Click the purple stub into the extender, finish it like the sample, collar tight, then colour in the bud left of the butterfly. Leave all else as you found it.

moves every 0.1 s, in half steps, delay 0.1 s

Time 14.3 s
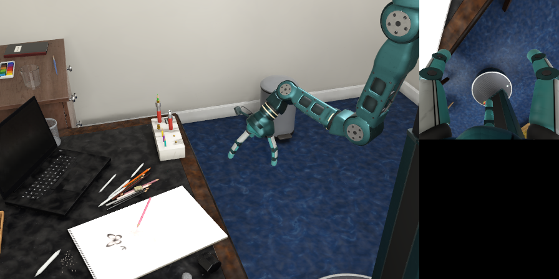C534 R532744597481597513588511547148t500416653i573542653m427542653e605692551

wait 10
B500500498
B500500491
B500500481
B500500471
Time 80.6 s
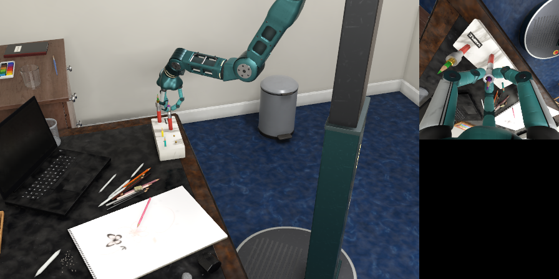C534 R455748678492600497553502415015t500484650i513508650m486508649e529685637

R502498502i477489485m522491487
Ri477489485m522491487
R500500502i477489485m522491487
R500502502i477489485m522491487
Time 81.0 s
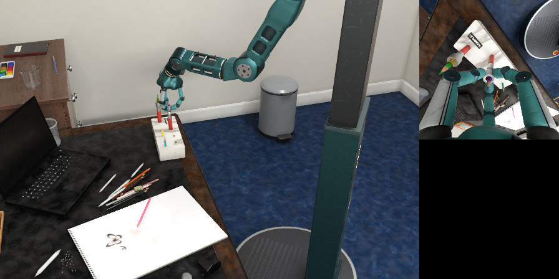C534 R456748678492600497553502415015t500484650i513508650m486508649e529685637

R500504500i477489485m522491487
R500506500i477489485m522491487
R500506498i477489485m522491487
R500504498i477489485m522491486
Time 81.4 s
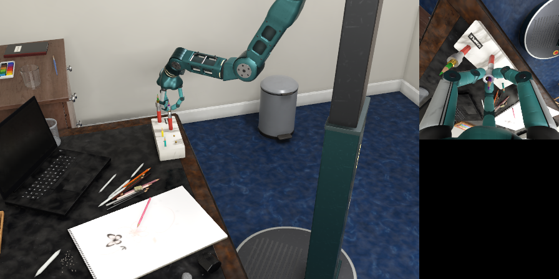C534 R456748679492600497553502415015t500484650i513508650m486508649e529685638

R502502500i477489485m523491486
R504502501i477489485m523491486
R502502500i477489485m522491486
R502498502i477489485m522491486
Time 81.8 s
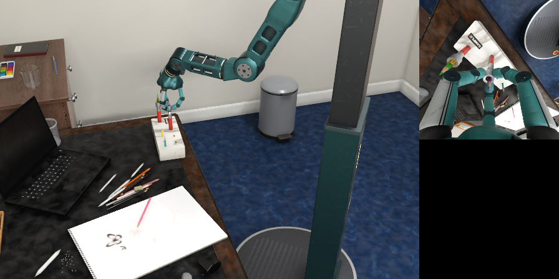C534 R456748679492600497553502415015t500484650i513508650m486508649e530685637

R504498501i477489485m522491486
Ri477489485m523491486
R502498500i477489485m523491486
R500498500i477489485m523491486
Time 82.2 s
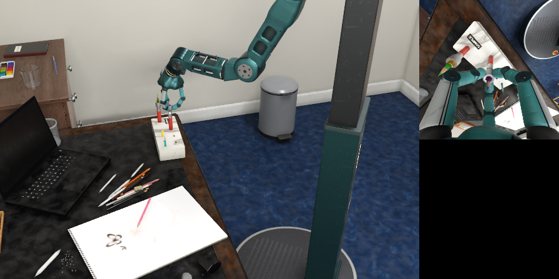C534 R456748679492600497553502415015t500484650i513508650m486508649e530685637

R500502500i477489485m522491486
R500504500i477489485m523491486
R500504500i477489485m523491486
R500504500i477489485m523491486
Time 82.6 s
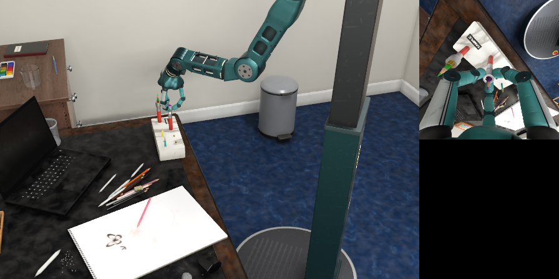C534 R457748679492600497553502415015t500484650i513508650m486508649e530685637

R500506500i477490485m523491486
Ri477490485m523491486
Ri477490485m523491486
R500508500i477490485m523491486
Ri477490485m523491486
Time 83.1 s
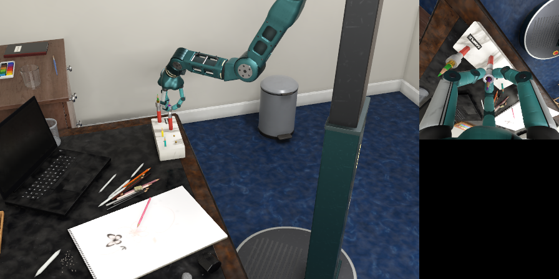C534 R456748679491600497553502415015t500484650i513508649m486508649e530685637

R502506498i477490485m523491486
Ri477490485m523491486
Ri477490485m523491486
Ri477490485m523491486
Ri477490485m523491486
R502504500i477490485m523491486
R502500498i477490485m523491486
R503502496i477490485m523491486
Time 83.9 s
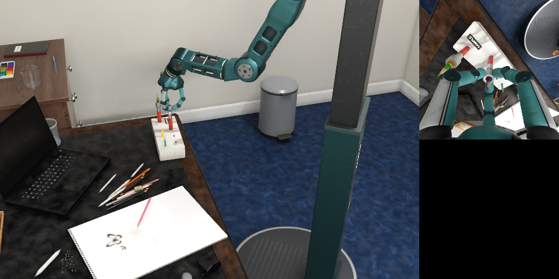C534 R457748679492600497553502415015t500484650i513508649m486508649e530685637

R500504498i477490485m523491486
Ri477490485m523491486
R500506500i477490485m523491486
Ri477490485m523491486
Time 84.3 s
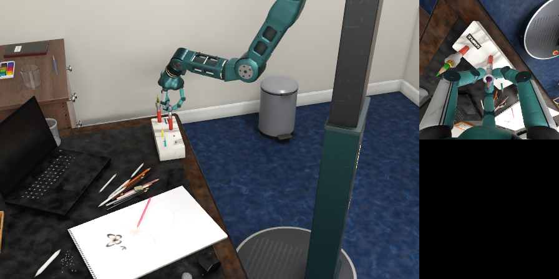C534 R457748678491600497553502415015t500484650i513508649m486508649e530685637

Ri477490485m523491486
Ri477490485m523491486
Ri477490485m523491486
Ri477490485m523491486
R502504500i477490485m523491486
R502498500i477490485m523491486
R500496498i477490485m523491486
R498498498i477490485m523491486
R498500498i477490485m523491486
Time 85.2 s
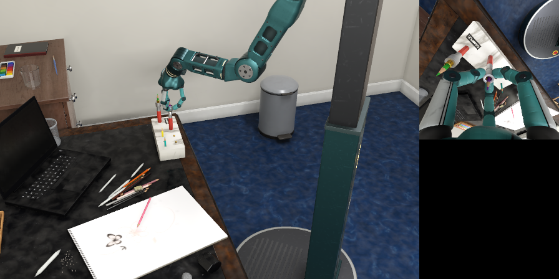C534 R457748678492600497553502415015t500484650i513508649m486508649e531686637

R498502498i477490485m523491486
R500504500i477490485m523491486
R500508500i477490485m523491486
R500508500i477490485m523491486
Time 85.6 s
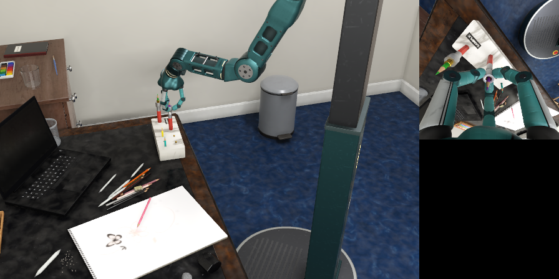C534 R457748678492600497553502415015t500484650i513508649m486508649e530686637

Ri477490485m523491486
Ri477490485m523491486
Ri477490485m523491486
Ri477490485m523491486
R502510498i477490485m523491486
Ri477490485m523491486
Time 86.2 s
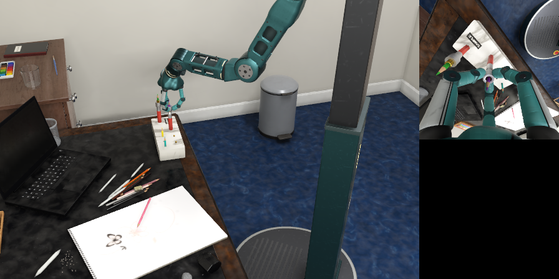C534 R456748678491600497553502415015t500484650i513508649m486508649e530685637

R502512498i477490485m523491486
R502514498i477490485m523491486
Ri477490486m523491487
R502514498i477490486m522491487
Ri477490486m522491487
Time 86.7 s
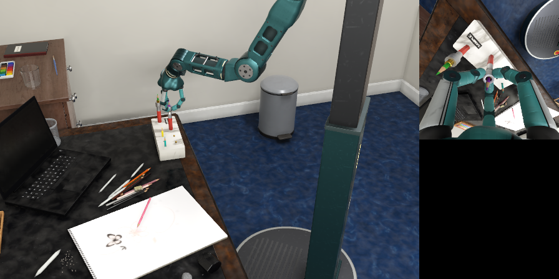C534 R456748678491600497553503415015t500484650i513508649m486508649e530685637

Ri477490486m522491487
Ri477490486m523491487
Ri477490486m523491487
Ri477490486m522491487
R504510499i477490486m522491487
R504508499i477490486m522491487
R502506498i477490486m523491487
R498504498i477490485m523491487
Ri477490485m523491486
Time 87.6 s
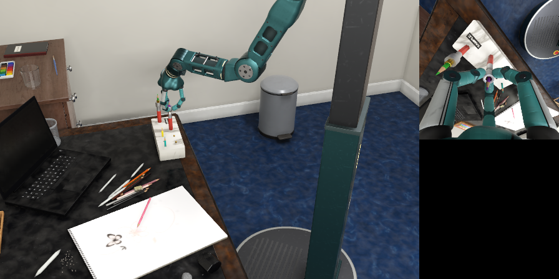C534 R456748678491600497553502415015t500484650i513508650m486508649e530686637

R498504500i477490485m523491486
R500500502i477490485m523491486
R502502502i477490485m523491486
R502500502i477490485m523491486
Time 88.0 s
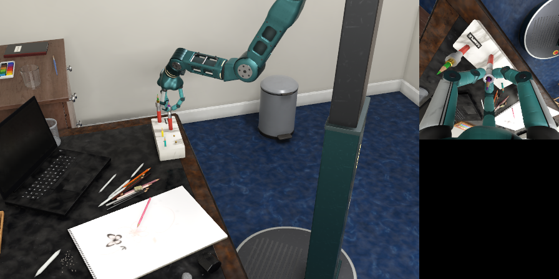C534 R456748678492600497553502415015t500484650i513508650m486508649e530685637

R502498502i477490485m523491486
R502500500i477490485m523491486
R502502500i477490485m523491486
R502506500i477490485m523491486
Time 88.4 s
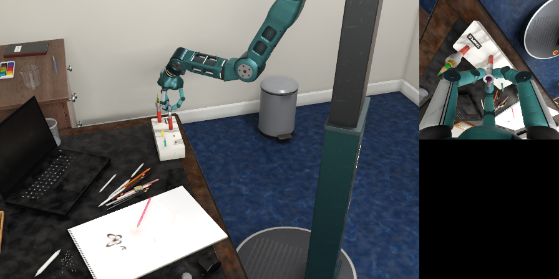C534 R456748678492600497553502415015t500484650i513508650m486508649e530685637

R500506500i477490485m523491486
Ri477490485m523491486
Ri477490485m523491486
R502502498i477490485m523491486
R503502496i477490485m523491486
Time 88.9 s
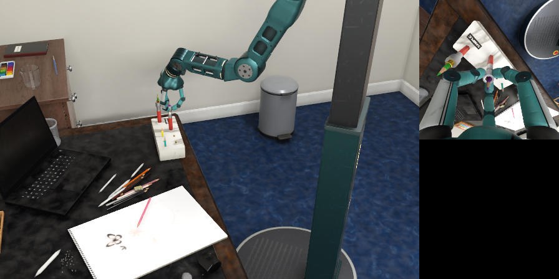C534 R456748678492600497553502415015t500484650i513508649m486508649e530685637

R501502496i477490485m523491486
R499500496i477490485m523491486
Ri477490485m523491486
R498498500i477490485m523491486
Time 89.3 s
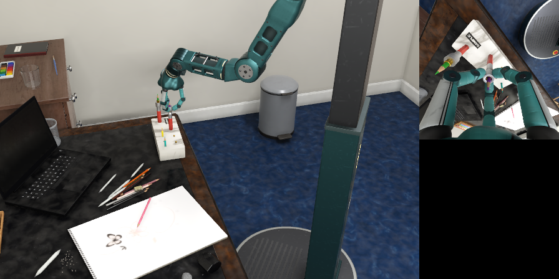C534 R457748678492600497553502415015t500484650i513508650m486508649e530686637

R496496499i477490485m523491486
R496498499i477490485m523491486
R498502500i477490485m523491486
R500506500i477490485m523491486
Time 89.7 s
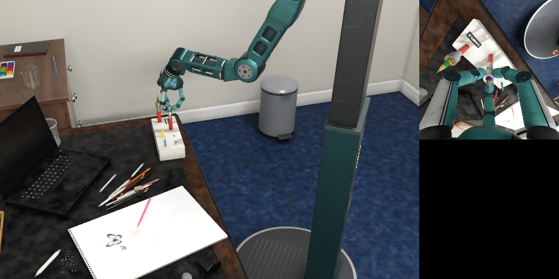C534 R456748677492600497553502415015t500484650i513508649m486508649e530685637

R500506500i477490485m523491486
R502506498i477490485m523491486
Ri477490486m523491486
R500502500i477490486m523491486
Ri477490486m523491486
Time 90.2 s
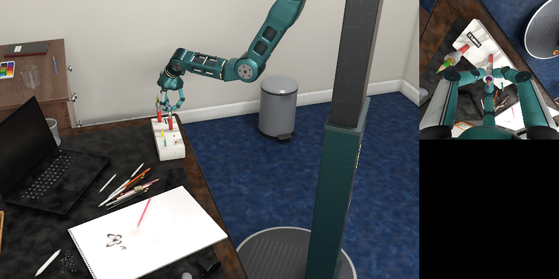C534 R456748677491600497553502415015t500484650i513508649m486508649e530685637

R498502502i477490486m523491486
R498500502i477490485m523491486
R500500502i477490485m523491486
R500500502i477490485m523491486
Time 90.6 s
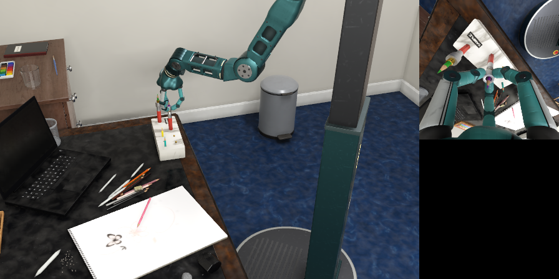C534 R456748678492600497553502415015t500484650i513508650m486508649e530685637

R499498504i477490486m523491486
Ri477490486m523491486
R500502502i477490485m523491486
R500504500i476490485m523491486
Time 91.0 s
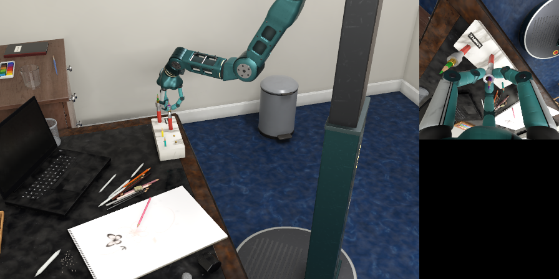C534 R456747678492600497553502415015t500484650i513508650m486508649e529685637

R500504500i476490485m523491486
R502506500i476490485m523491486
R500506498i477490485m523491486
R501504496i477490486m523491486
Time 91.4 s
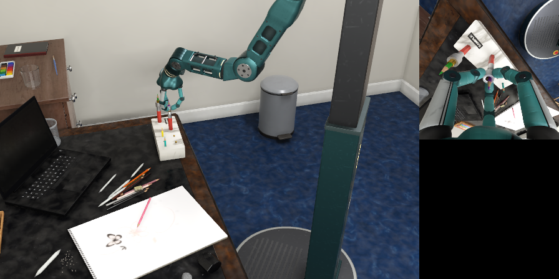C534 R456748678492600497553502415015t500484650i513508650m486508649e529685638

R502502500i477490486m523491486
Ri477490486m523491486
R502500502i477490486m523491486
R504498501i477490486m523491486
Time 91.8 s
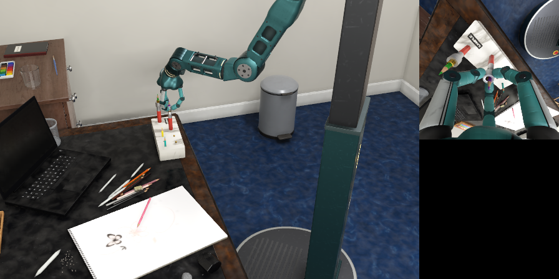C534 R456748678492600497553502415015t500484650i513508650m486508649e529685637

R504500501i476490485m523491486
R502502500i476490485m523491486
R500504500i476490485m523491486
R500504500i476490485m523491486
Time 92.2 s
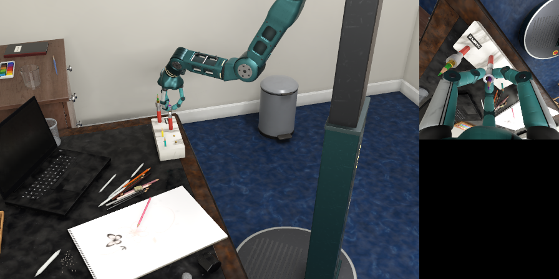C534 R456748679492600497553502415015t500484650i513508650m486508649e530685637

R500504500i476490485m523491486
R500506500i476490485m523491486
Ri476490485m523491486
R500506500i476490485m523491486
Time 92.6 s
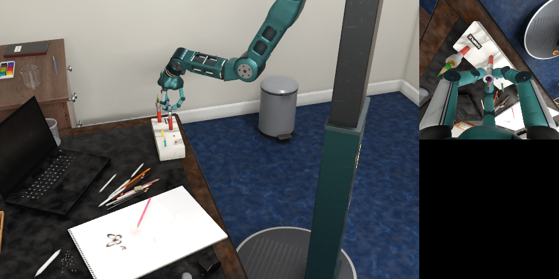C534 R456748679492600497553502415015t500484650i513508650m486508649e530685637

Ri476490485m523491486
Ri476490485m523491486
R500506500498500498500i476490485m523491486
Ri476490485m523491486
Ri476490485m523491486
R500504500500500498500i476490485m523491486
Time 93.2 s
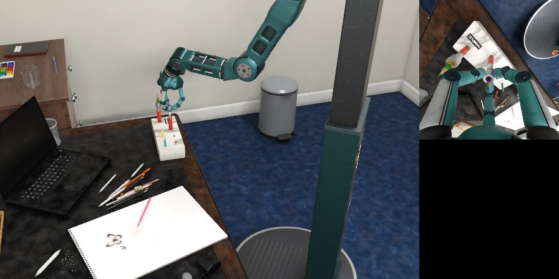C534 R456748679492600497553501415015t500484650i513508650m486508649e529685638

Rt500517491i476490486m523491486
R500506498i476490485m523491486
R505504493i476490485m523491486
R507504493i477491486m523491486
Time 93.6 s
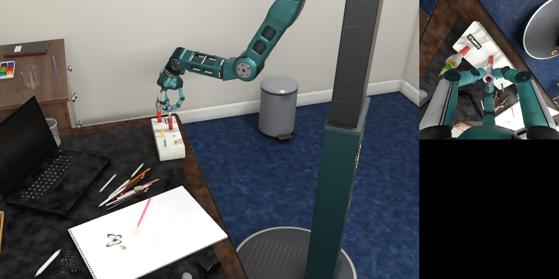C534 R456748679493600497553501415015t500483650i513508650m486508649e529685638

R503502494i477491485m523491485
Ri477491485m523491485
R496500497i476490485m523491485
R494498499i477490485m523491486
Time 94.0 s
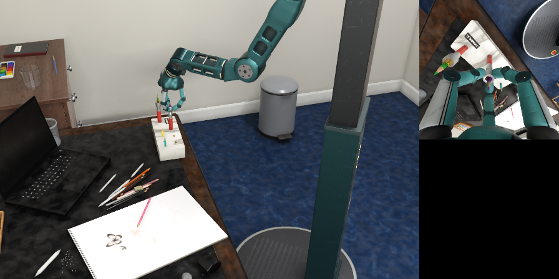C534 R457748678493600497553501415015t500483650i513508650m486508649e530685637

R494500499i477490485m523491486
R498502500i477490485m523491486
R500504500i477490485m523491486
R502504500i477490485m523491486
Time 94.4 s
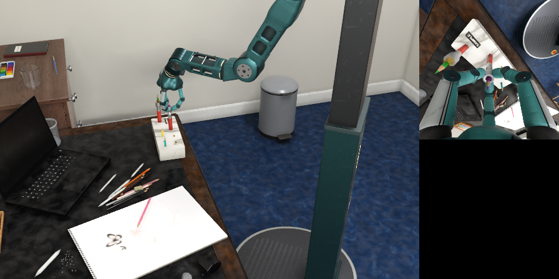C534 R456748677493600497553501415015t500483650i513508650m486508649e529685637

R502506498i477490485m523491486
R500506498t500518490i477490485m523491486
R500508500i477491485m523491486
Ri477491485m523491486
R502506498i477491485m523491486
